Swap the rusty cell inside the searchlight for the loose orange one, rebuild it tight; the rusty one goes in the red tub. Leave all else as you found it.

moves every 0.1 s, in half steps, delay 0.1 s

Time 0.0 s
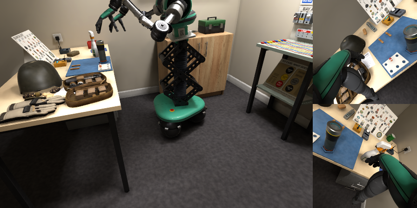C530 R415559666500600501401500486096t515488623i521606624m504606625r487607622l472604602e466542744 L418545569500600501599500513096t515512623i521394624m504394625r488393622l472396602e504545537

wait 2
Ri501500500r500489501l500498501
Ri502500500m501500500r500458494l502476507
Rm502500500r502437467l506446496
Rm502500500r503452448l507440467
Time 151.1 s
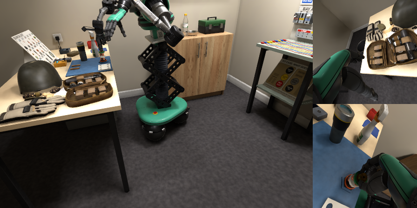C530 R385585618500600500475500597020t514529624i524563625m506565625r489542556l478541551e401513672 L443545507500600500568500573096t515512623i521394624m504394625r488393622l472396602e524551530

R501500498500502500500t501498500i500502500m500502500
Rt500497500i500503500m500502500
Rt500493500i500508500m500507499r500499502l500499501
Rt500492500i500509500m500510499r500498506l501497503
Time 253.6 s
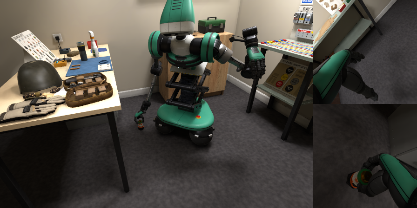C530 R447769618512599500401512501033t515521624i524570626m506568625r490543556l478542551e494645647 L624597483501600500495500600096t515512623i521394624m504394625r488393622l472396602e655616546

B497503500
B496504500
B495505500
B494506500
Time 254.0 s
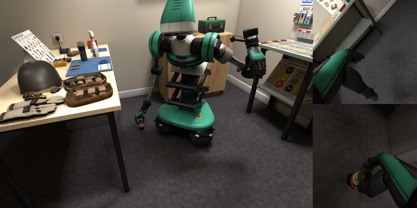C530 R449770619512599500401512501032t515521624i524570626m505568625r490543556l478542551e496645647 L626597484501600500495500600096t515512623i521394624m504394625r488393622l472396602e657616547

B493507500
B492508500
B493508500
B493507500
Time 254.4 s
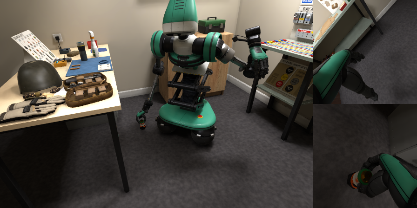C530 R453770620512599500401512501032t515521624i524570626m505568625r490543556l478542551e500645648 L629597485501600500495500600096t515512623i521394624m504394625r488393622l472396602e661616548

B494506500
B495505500
B497504500
hold
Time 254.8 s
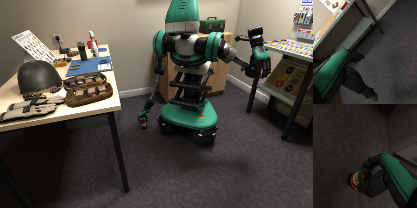C530 R456769620512599500401512501032t515521624i524570626m505568625r490543556l478542551e503645649 L633597486501600500495500600096t515512623i521394624m504394625r488393622l472396602e664616548

hold
hold
hold
R498490499 L502492501e502492501
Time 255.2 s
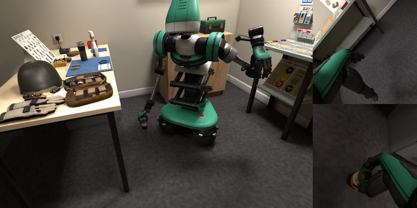C530 R456770620512599500401512501032t515521624i524570626m505568625r490543556l478542551e503645649 L633597486501600500495500600096t515512623i521394624m504394625r488393622l472396602e664616548

R497478495499500502500e500482500 L502478501499500502500e505478507
R495464493e500468497 L502464504e506462511
R497452495e503456497 L502452504e508450512
R498442496e503448503 L503444503e509440508
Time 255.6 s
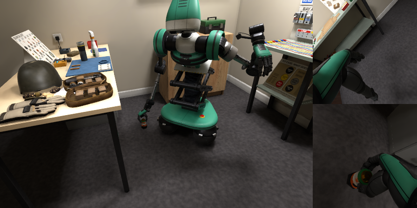C530 R455765619511599499401511501032t515521624i524570626m505568625r490543556l478542551e503639649 L633592486500600500495500600096t515512623i521394624m504394625r488393622l472396602e665609549

R500440497500500500500e503446505 L502442501497500500500e509436508
R500448500e500450500 L500450500e508442512
R500454500e500452494 L500454500e508444512
R500454500e501452493 L501456498e508444512
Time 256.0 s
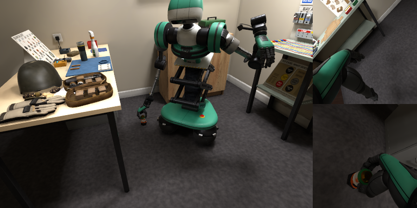C530 R455754619511599499401511501032t515521624i524570626m505568625r490543556l478542551e504629649 L633581486500600499495501600096t515512623i521394624m504394625r488393622l472396602e667597551

R500452500e502452494 L500454500e508444512
R500456500e501452490 L502458501e508446512
R500456500e501454490 L502458501500500500500e506448511
R500458503500500500500e498454487 L500462500e506448511
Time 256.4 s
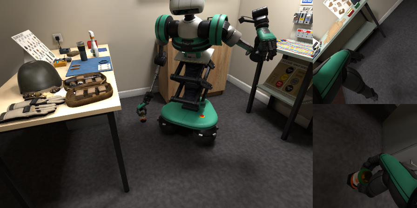C530 R455745618511599499401511501032t515521624i524570626m505568625r490543556l478542551e504619647 L633572486500600499495501600096t515512623i521394624m504394625r488393622l472396602e668586554

R500454503e499452492 L498456499e508444509
R503456503t502515497i499490497e499452489 L500458500e508444509
R502456501e501452487 L500458500500500500500e508446509
R502458504e498452485 L500460500e508448509
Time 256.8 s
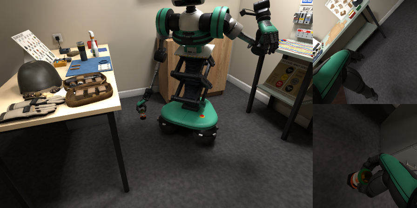C530 R455736619511599499401511501032t515521624i524570625m505568625r490543556l478542551e504610645 L633564486500600499495501600096t515512623i521394624m504394625r488393622l472396602e670575556

R503458503501500498500e498452485 L498458499e508446509
R503460505e496452480 L501462498501500498500e508446509
R502466504e482450463 L501470498e507450514
R502478507503500500500e475460456 L500480497e505464512
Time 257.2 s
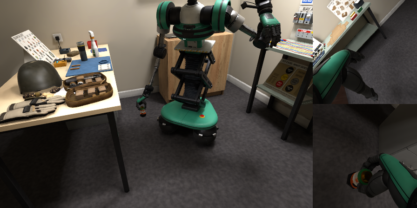C530 R456728620512599499401512501032t515521624i525569625m505568625r490543556l478542551e502600640 L633556486501600500495500600096t515512623i521394624m504394625r488393622l472396602e672564558

R502490504e478478462 L498494499
Re492496482
Re497504495
Re500504500
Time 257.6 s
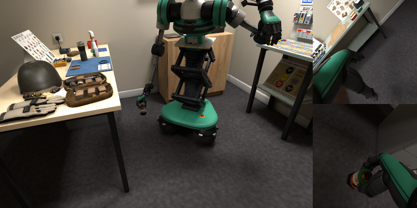C530 R456727621512599500401512501032t515521624i525569625m505568625r490543556l478542551e500597635 L633555486501600500495500600096t515512623i521394624m504394625r488393622l472396602e672562559

Re499502502 L502496501500500500500
Re499502502
Re500502500
Re500502500
